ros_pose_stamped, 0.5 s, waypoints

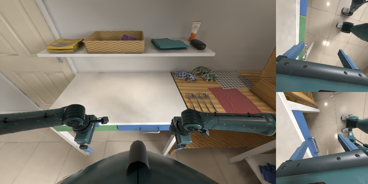R 329 -190 884, 14 0 -99, -99 0 -14, 98. L 318 219 904, 6 0 -100, -100 -2 -6, 110. Base. Head 0 43. Camera 112 0 1403, 73 0 -68, 0 -100 0
right_pose: {position: {x: 0.3293, y: -0.1905, z: 0.8843}, orientation: {x: -0.707, y: 0.704, z: -0.049, w: 0.048}}
right_gripper: {position: 0.0978}
left_pose: {position: {x: 0.3177, y: 0.2192, z: 0.9044}, orientation: {x: -0.714, y: 0.699, z: -0.019, w: 0.020}}
left_gripper: {position: 0.1100}
base: {forward: 0.0000, left: 0.0000, turn_left: 0.000}
head: {pan: 0.000, tilt: 0.750}

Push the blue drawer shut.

right_pose: {position: {x: 0.3183, y: -0.2247, z: 0.9011}, orientation: {x: -0.708, y: 0.705, z: -0.028, w: 0.022}}
right_gripper: {position: 0.1100}
left_pose: {position: {x: 0.3174, y: 0.2188, z: 0.9043}, orientation: {x: -0.714, y: 0.699, z: -0.021, w: 0.023}}
base: {forward: 0.0000, left: 0.0001, turn_left: 0.000}
head: {pan: 0.002, tilt: 0.748}
